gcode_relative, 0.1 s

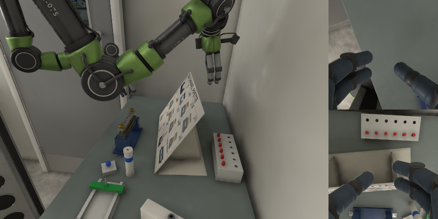R 559 -369 334, 12 -13 -99, -61 -79 3, 23, tips 0 -20 145, 12 20 147, -12 21 146. L 466 109 119, 11 13 -99, 37 -92 -8, 26, tips 0 22 145, 12 -21 147, -12 -21 147. Base. Camera 68 -754 533, 53 70 -47, 80 -60 2

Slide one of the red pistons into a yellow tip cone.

T1 G91 G1 X2.8 Y-12.1 Z-17.4 A0.7 B0.4 C0.9 S13.9
T1 M100 (thumb) 0.0 4.8 -2.4
T1 M100 (index) 0.0 -3.3 -1.3
T1 M100 (middle) 0.0 -2.9 -1.3
T2 G91 G1 X0.0 Y0.0 Z0.0 A0.0 B0.0 C0.0 S26.0
